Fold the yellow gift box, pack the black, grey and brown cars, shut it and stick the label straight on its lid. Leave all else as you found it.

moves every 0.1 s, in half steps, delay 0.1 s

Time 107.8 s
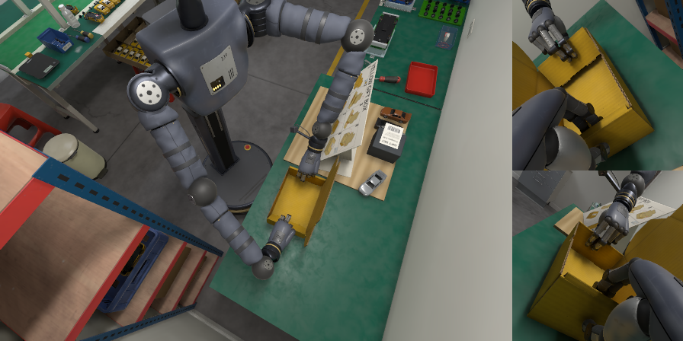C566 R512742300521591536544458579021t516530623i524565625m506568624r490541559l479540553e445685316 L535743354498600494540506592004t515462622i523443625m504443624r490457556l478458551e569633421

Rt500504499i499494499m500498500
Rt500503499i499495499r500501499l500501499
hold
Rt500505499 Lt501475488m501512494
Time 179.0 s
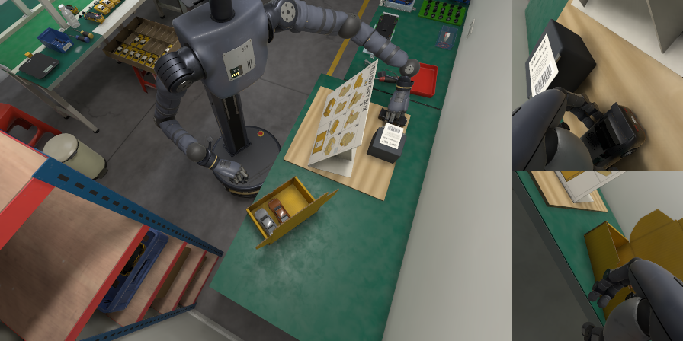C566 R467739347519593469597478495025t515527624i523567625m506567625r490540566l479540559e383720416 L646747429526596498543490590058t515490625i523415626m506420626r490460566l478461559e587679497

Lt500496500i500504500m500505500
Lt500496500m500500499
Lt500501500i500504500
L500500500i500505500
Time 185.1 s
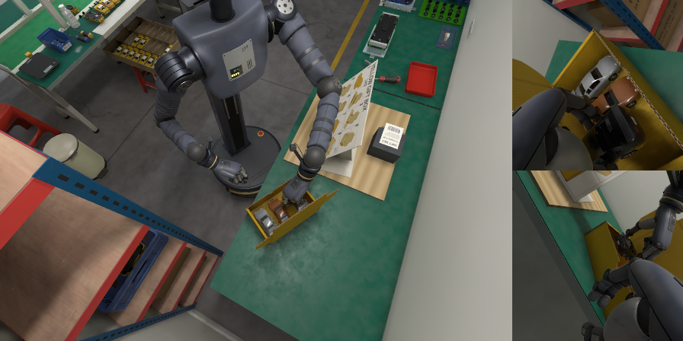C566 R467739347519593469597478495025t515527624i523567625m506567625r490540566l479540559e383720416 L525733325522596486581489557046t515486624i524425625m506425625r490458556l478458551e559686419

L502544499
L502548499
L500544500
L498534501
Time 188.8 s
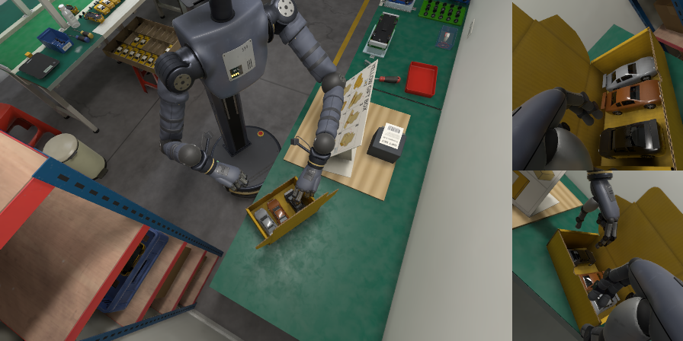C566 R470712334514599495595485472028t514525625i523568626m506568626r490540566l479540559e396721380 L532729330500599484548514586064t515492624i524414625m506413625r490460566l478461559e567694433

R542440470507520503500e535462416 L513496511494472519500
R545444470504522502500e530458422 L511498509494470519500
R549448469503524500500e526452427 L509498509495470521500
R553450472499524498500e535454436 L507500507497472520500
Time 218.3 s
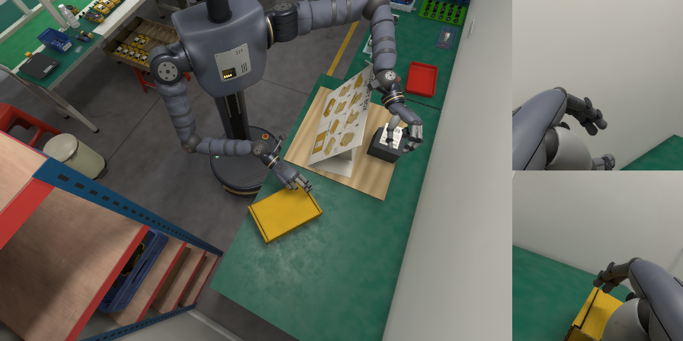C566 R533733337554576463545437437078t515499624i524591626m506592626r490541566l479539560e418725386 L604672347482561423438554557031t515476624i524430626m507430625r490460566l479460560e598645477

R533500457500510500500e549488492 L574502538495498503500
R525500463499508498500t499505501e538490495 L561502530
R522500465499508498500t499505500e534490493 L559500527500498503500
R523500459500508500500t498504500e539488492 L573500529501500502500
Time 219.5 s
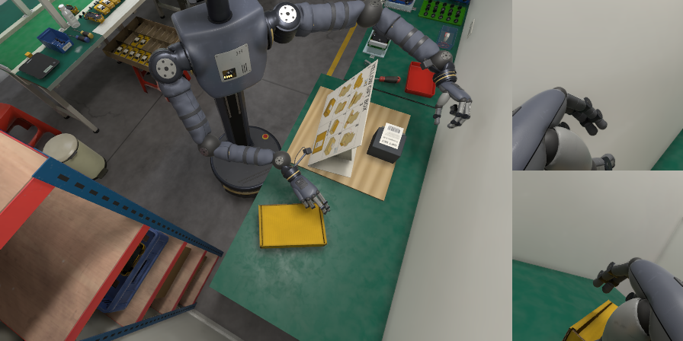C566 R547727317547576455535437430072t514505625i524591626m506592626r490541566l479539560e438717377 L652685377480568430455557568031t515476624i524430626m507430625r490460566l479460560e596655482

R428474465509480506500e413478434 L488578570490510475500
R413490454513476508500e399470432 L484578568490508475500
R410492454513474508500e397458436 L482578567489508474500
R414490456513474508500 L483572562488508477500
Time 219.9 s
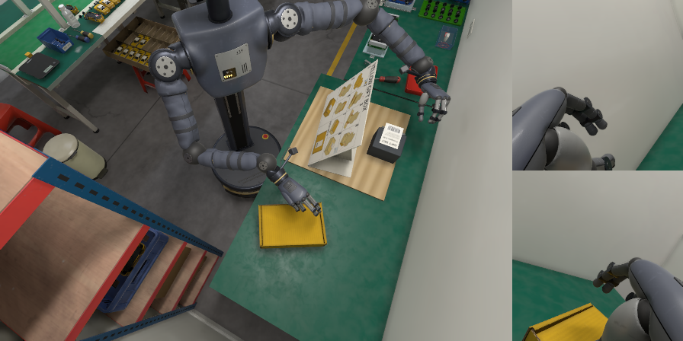C566 R533719312549580466546443432074t515502625i524591626m506592626r490541566l479539560e422712365 L650703393487566426472569567031t515476624i524430626m507430625r490460566l479460560e595658487

R415492457513474508500 L485566555489508481500
R414494456513474508500 L483564549490508483500
R415494457513474508500 L483560544488506484500
R430494464512480506500 L484546533491504487500
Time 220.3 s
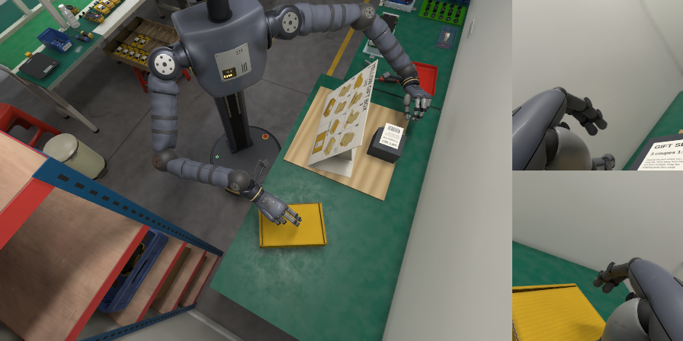C566 R514718303549586483562452438074t515502625i524591626m506592626r490541566l479539560e400697352 L647718406493561421487578561031t515476624i524430626m507430625r490460566l479460560e594664487

R447494471511486505500 L489534523496504491500
R459496477508488504500 L493528517495504493500
R459496477506488505500 L493526517495504493500
R457498477508486504500 L490528517494504492500
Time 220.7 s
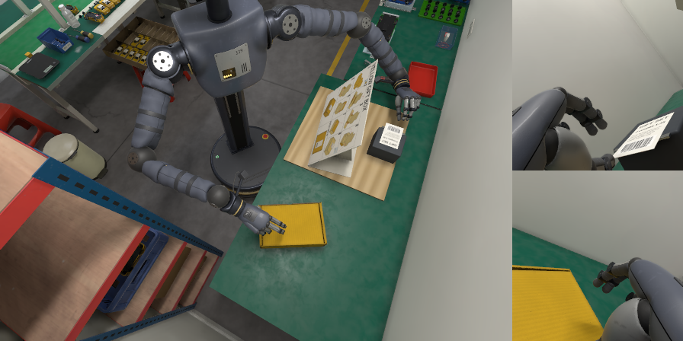C566 R501716297547588495572459444074t515502625i524591626m506592626r490541566l479539560e389682346 L644726412495556417496582556031t515476624i524430626m507430625r490460566l479460560e592671485

R454496477508486504500 L487530517493504490500
R467496484 L490520510
R489496495503496500500
L500502503
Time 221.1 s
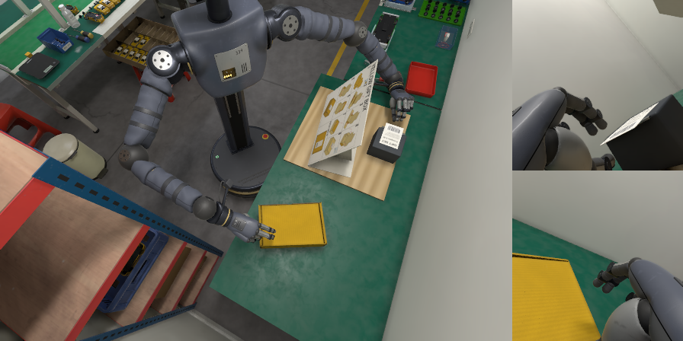C566 R492716292544590503577463448074t515502625i524591626m506592626r490541566l479539560e385678345 L642732415496553415502585553031t515476624i524430626m507430625r490460566l479460560e591677483

hold
L500500500
hold
R500500503 L500498497
hold
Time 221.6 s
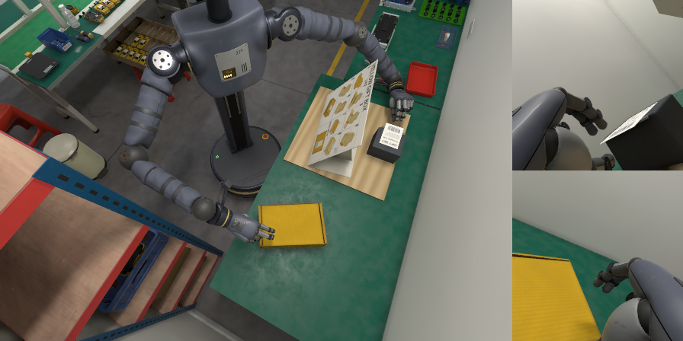C566 R492716292544590504578464448074t515502625i524591626m506592626r490541566l479539560e385678345 L642732415496553415502585553031t515476624i524430626m507430625r490460566l479460560e591678483

hold
hold
L491504484t500495500i500506500m500505500
L485510469
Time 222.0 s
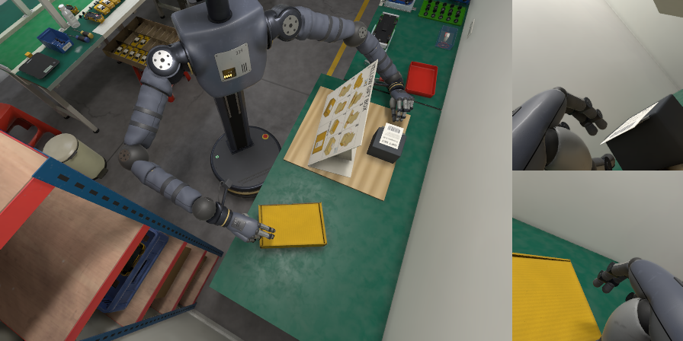C566 R492716293544590504578464448074t515502625i524591626m506592626r490541566l479539560e385678345 L642732414496553415501585553030t515476624i524431626m507430625r490460566l479460560e591678483

L483508466t500495500i500506500m500505500
L485502469t500496500i500506500m500505500
L489498478t500496500i500506500m500505500
L492498486t500496500i500506500m500505500
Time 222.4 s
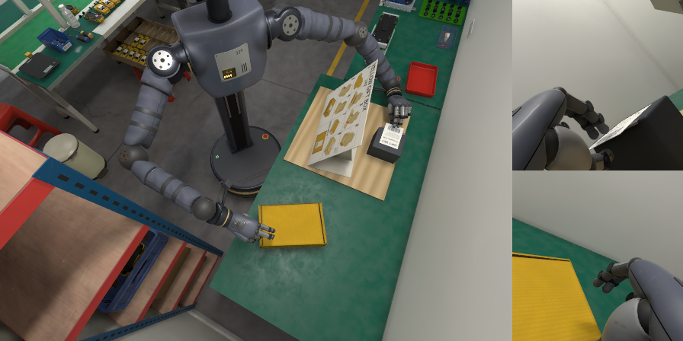C566 R492716293544590504578464448074t515502625i524591626m506592626r490541566l479539560e385678345 L639733408496553415501585553018t515470624i524438626m507436625r490460566l479460560e591677482

L495498493499500498500t500496500i500506500m500505500
Lt500496500i500506500m500505500
Lt500496500i500507499m500505500
Lt500496500m500505500
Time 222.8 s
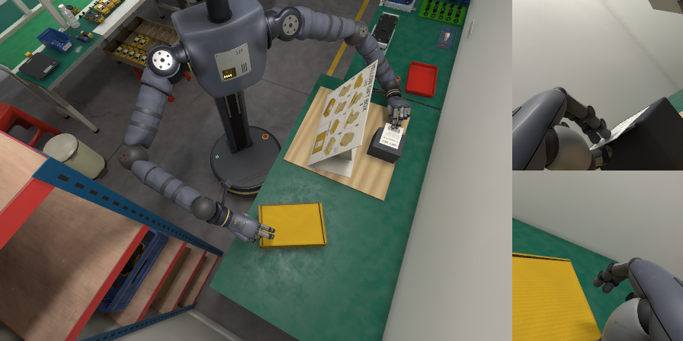C566 R492716293544590504578464448074t515502625i524591626m506592626r490541566l479539560e385678345 L638733406496553415502585553006t515465624i524446626m507443625r490460566l479460560e591677483

Lt500495500i500502499m500505500
Lt500494500
Lt501491497i498506498m499504498r500500499l500500499
R500500500 Lt502483493i497510497m499508495r500500497l500500497
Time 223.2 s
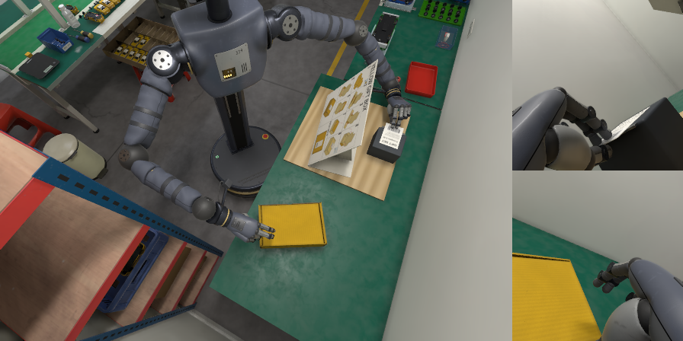C566 R492716293544590504578464448074t515502625i524591626m506592626r490541566l479539560e385678345 L638733406497553415502585553003t515464626i524447626m507446627r490460566l479460560e591677483

L500502497t503477490i496513495m499512493
Lm499512493r500500497l501500497
Lt502482492r500500497l501499498
L501502502503500500500l501499498
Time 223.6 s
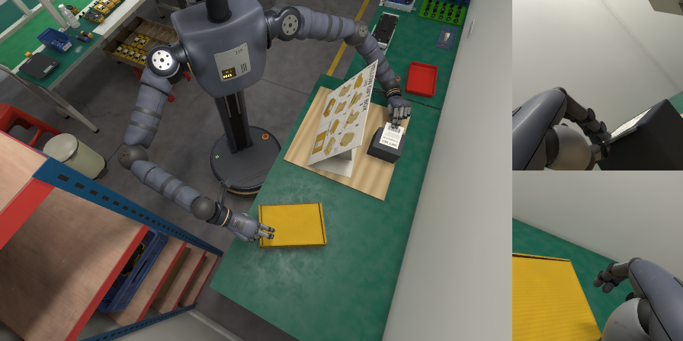C566 R492716293544590504578464448074t515502625i524591626m506592626r490541566l479539560e385678345 L638732406497552415502585552000t515460624i523449626m507447625r490460563l479460557e591677483

L502494503r500500497l500500498
L506484508
L509472516r500499497l500500498
L512460523
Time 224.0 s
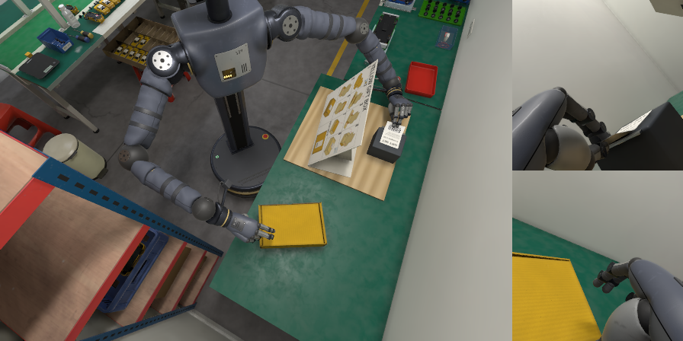C566 R492716293544590504578464448074t515502625i524591626m506592626r490541566l479539560e385678346 L638730406496553415502585553000t515459623i522449625m507448625r490460560l479460555e592675484

L510452525i498511495r500499498l500499498
L508444519
L507438510t502484493r500499498l500499498
L510436493501500502500
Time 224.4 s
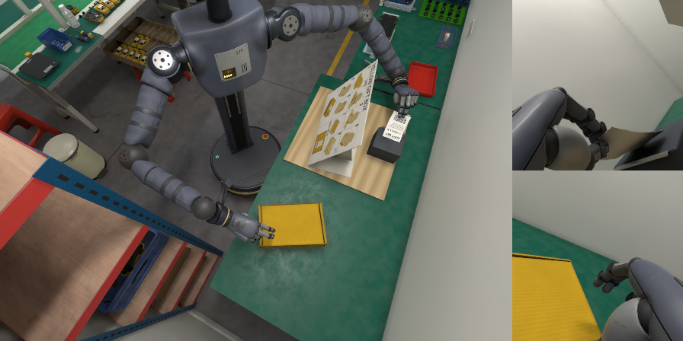C566 R492716293544590504578464448074t515502625i524591626m506592626r490541566l479539560e385678345 L641718411497553415502585553000t515459623i523449625m507448625r490459557l478459552e593665489

L513436476502502503500
L510442466502504503500r499499499
L507452465502502503500
L502472479
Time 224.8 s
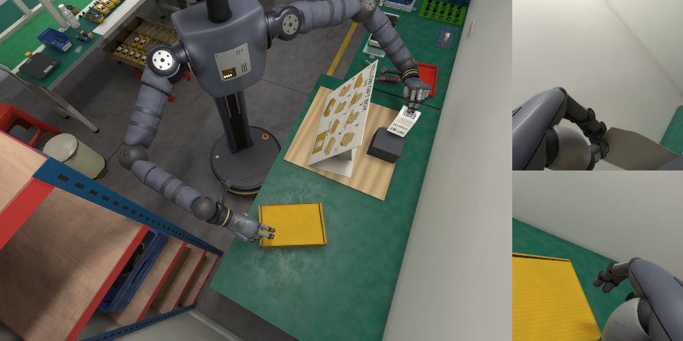C566 R492716293544590504578464448074t515502625i524591626m506592626r490541566l479539560e385678345 L643705406494555416501584555000t515459623i523450625m507448624r490458556l478458551e593658492

hold
hold
L501500502
Rt500503500i500497500m500496500 L500496497500502500500
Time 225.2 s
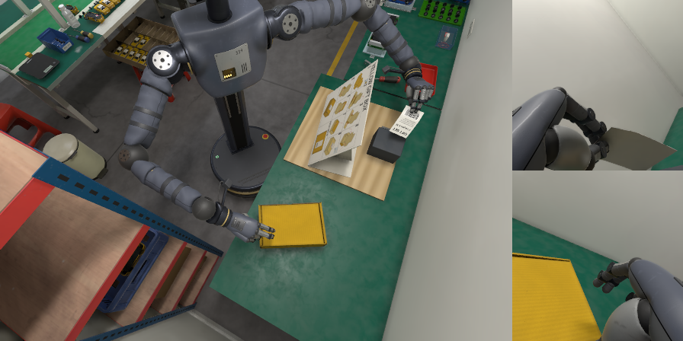C566 R492716293544590504578464448074t515502625i524591626m506592626r490541566l479539560e385678345 L643703404494555417501584555000t515459623i523450625m507448624r490457556l478458551e593656492

Rt500504500i500496500m500495500 L500474483503504500500
Ri500496500 L501450467507504503500
R500502500t500504500i500496500m500495500 L497430451510508503500
Rt500504500i500496500m500495500 L489422439512510503500
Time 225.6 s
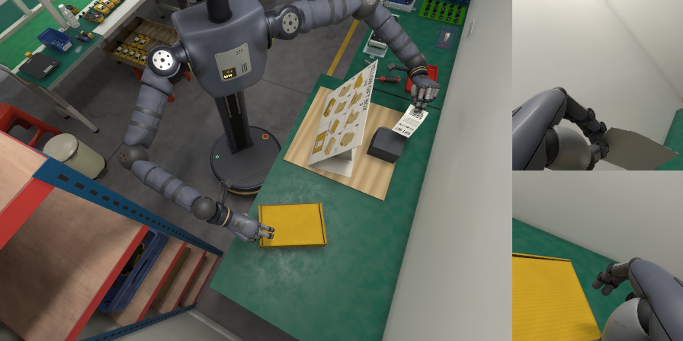C566 R492716293544590504578464448067t515505625i524587626m506587626r490541566l479539560e385678345 L643696399491558419501582558000t515459623i523450625m507448624r490457556l478458551e593655492

Ri500496500m500495500 L481422432512510503500
Rt500504500i500496500m500495500 L473428428511508505500
R501502502t500504500i500496500m500495500 L461438425508506504500
Rt500504500i500495500m500494500 L451446424507504503500t502484494i498510496m498511494
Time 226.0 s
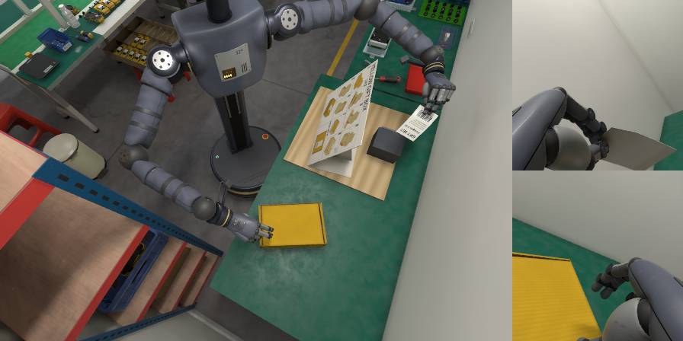C566 R492716293544590504578464448057t515510625i524582626m506581626r490541566l479539560e385678345 L638680384483564425503576565000t515459623i523450625m507448624r490457556l478458551e594654489

Rt500504500i500495500m500494500 L442456426505500504500
Rt500504500i500495500m500494500 L435466426
R500502500t500504500i500495500m500494500 L429476428501498502500
Rt500504500i500495500m500494500 L426484428500496500500
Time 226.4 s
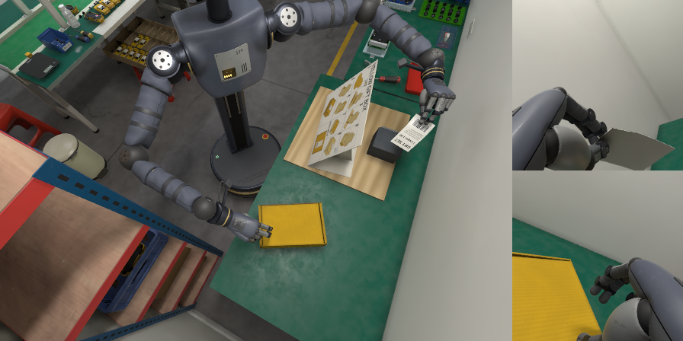C566 R492716293544590504578464448045t515515625i524576626m506573626r490541566l479539560e385678345 L624671368482566427502574567000t515459623i523450625m506449624r490457556l478458551e595655486

Rt500504500i500494500m500494500 L423490430498492501500
R501500502t500505500i500494500m500494500 L419494432497492502500
Rt500505500i500494500m500494500 L419498435497490500500
R501502502t500505500i500494500m501494500 L417502436497490500500
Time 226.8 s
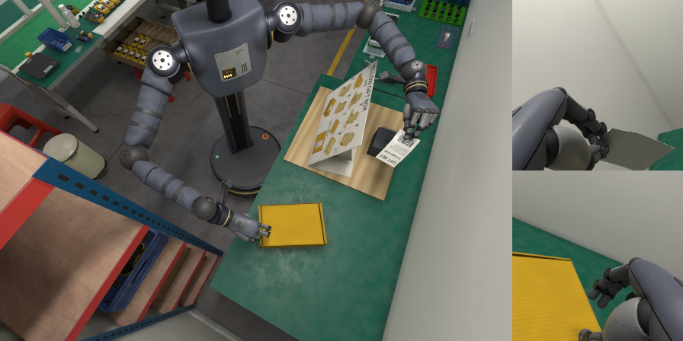C566 R493717293544590504578464448033t515520625i524569626m506566626r490541566l479539560e385678345 L607669352485565426498575566000t515459623i523450625m506449624r490457556l478458551e596657481

Rt500505500i500494500m501494500 L419506438497490500500
Rt500506500i500494500m500494500 L417508439496488498500
Rt500506500i500494500m500494500 L415508440496486498500e509464437
Rt500506500i500494500m500494500 L415514443498484497500
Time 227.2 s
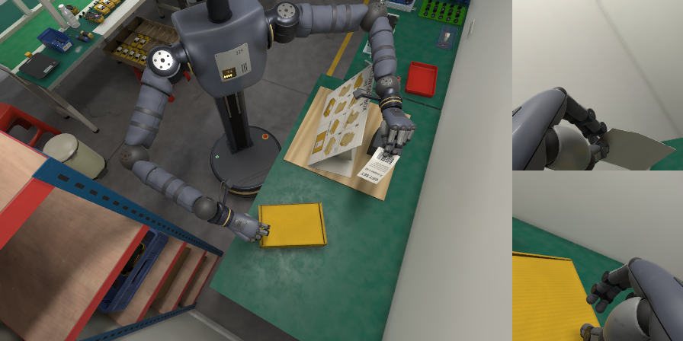C566 R493717293544590504578464448021t515525625i524563626m507559626r490541566l479539560e385678345 L591670340491564423494576564000t515459623i523450625m506449624r490457556l478458551e598653471

R500502500t500506500i500494500m500494500 L413522444499484496500
Rt500506499i500494499m500495499 L413522444499482496500
Rt500506499i500493499 L413526447501478494500e487498396
Rt500505500i500495500 L411530451503476493500e478502390
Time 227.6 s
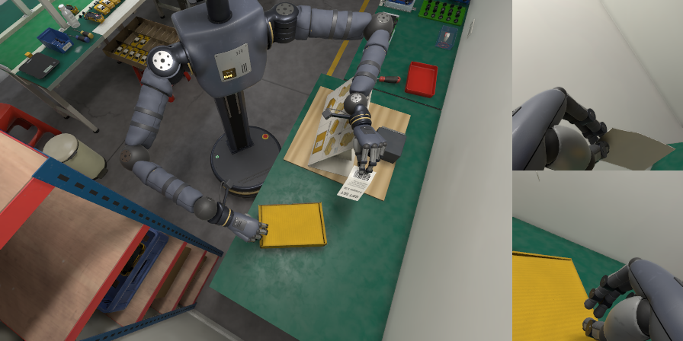C566 R493717293544590504578464448005t515533624i524554625m506552626r490541566l479539560e386679345 L569674326504563422487577562000t515459623i523450625m506449624r490457556l478458551e598651454

R500500500t500504500 L410538456505472489500e467510381
R501502502t500504500e502498499 L411548465506470488500e452522377
Rt500505500 L418560478504470485500e445538389
L422568487496474483500e437552402
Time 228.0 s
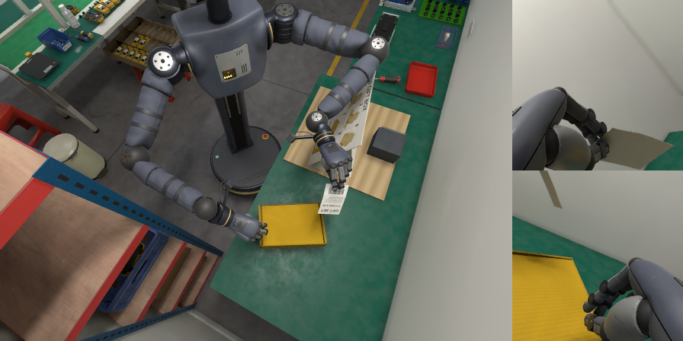C566 R493717293544590504578464448000t515538624i524551626m507551625r490541566l479539560e386679345 L550684317524564427480577561000t515459623i523450625m506449624r490457556l478458551e590653428

R501502502t500504500 L423574491486484483500e432568418
R501500502t500506498i499497499m499497499r500500499 L421570490478492484500e431572434
R501502502t501514495i498493497m499493497r500500497l500500498 L422574487474498484500e426576445
Rt501508497i499495498m499495498l501500497 L422572484470504485500e421576455
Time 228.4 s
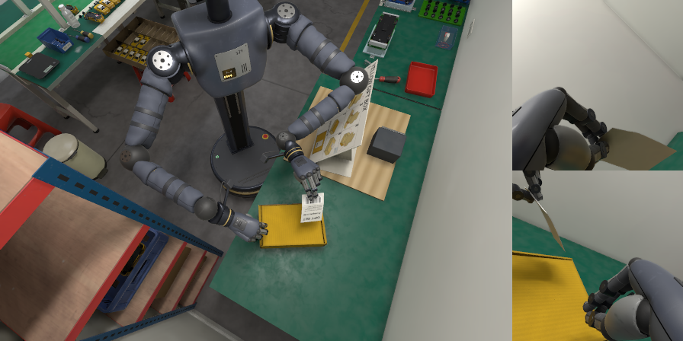C566 R493718293544590504578464448000t515542624i524550626m506551625r490541566l479539560e386679345 L533700315539551424484585550000t515459623i523450625m506449624r490457556l478458551e575667409

R500500500t500502499i499498499m500498499r500500497 L427572484468506486500t501484494i498509496m499510494e414576463
R501502502r500500497l501501497 L432572484469506488500e413572471
Rr500500497 L450556489477506492500
Rr500501498l500501498 L470538492487504495500
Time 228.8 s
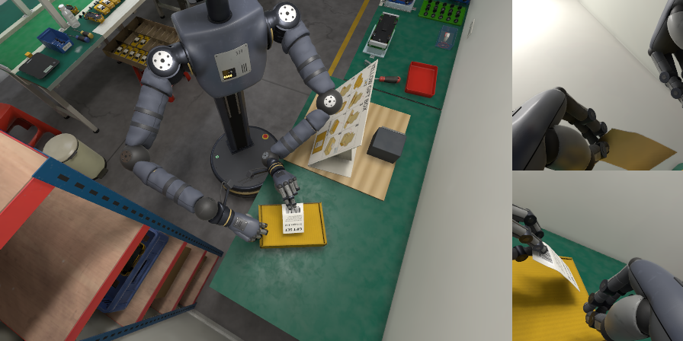C566 R493718293544590504578464448000t515541624i523550625m506550625r490541562l479540556e386679345 L517714311540528413495596529000t514459623i524450625m505449624r490457556l478458551e557683401

L485524496490500497500e469534505
R501500502 L489516498494500499500e480530510
L496508498e492516506
hold
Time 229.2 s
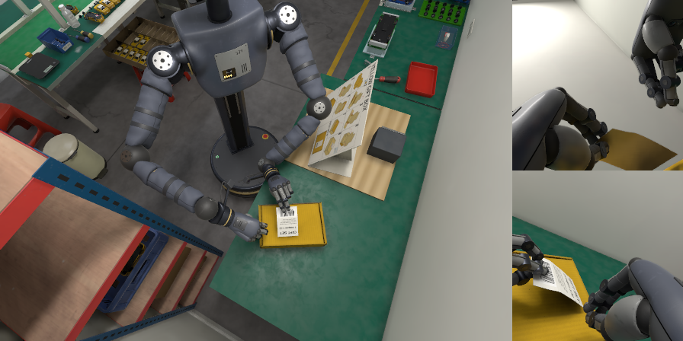C566 R493718293544590504578464448000t515541624i523550625m506550625r490541560l479540554e386679345 L514719310540522411497597523000t514459623i524450625m505449624r490457556l478458551e549691401

hold
L501500502
L501500502499500498500
hold
R502500499 L499500496500502500500
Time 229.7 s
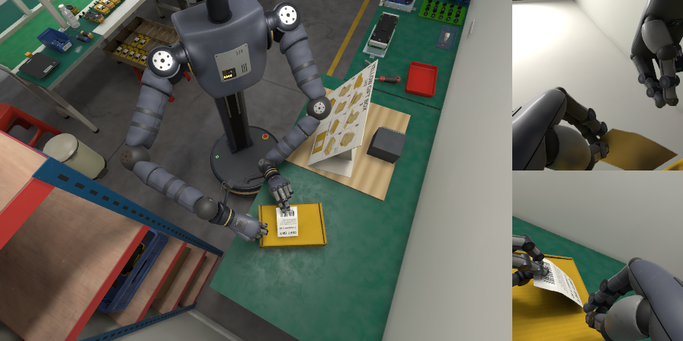C566 R493718294544590504578464448000t515541624i523550625m506550625r490541560l479540554e386679345 L514719310540522411497597522000t514459623i524450625m505449624r490457556l478458551e549692401

R505504497 L500500490
R508506497 L502502486501504502500
R508506497 L502506489503504500500
R507506495 L502510496507504500500
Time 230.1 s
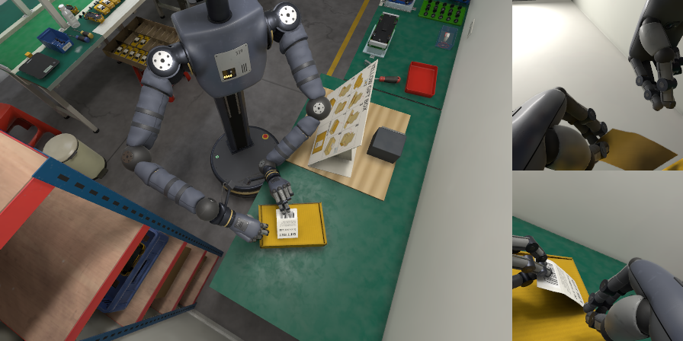C566 R494719293544590504578464448000t515541624i523550625m506550625r490541560l479540554e387679345 L514719309539522410497597522000t514459623i524450625m505449624r490457556l478458551e548692401

R507506495 L500516503510502500500
R508506497 L500520507513500501500
R508506497 L499524508513500501500
R507508495 L500522507513500501500
